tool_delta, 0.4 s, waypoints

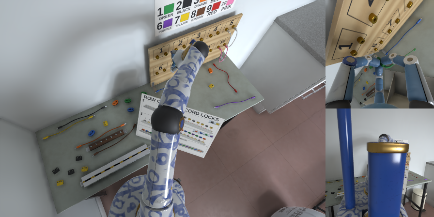R 93 718 583, -27 85 45, 50 52 -69, 6, tips 0 -8 130, 11 5 133, -11 4 133. Base. Camera 1016, 4 91 41, 100 -4 0

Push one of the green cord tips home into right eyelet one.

R510489513518498516494t500500501i489497492m511498492 B500500500
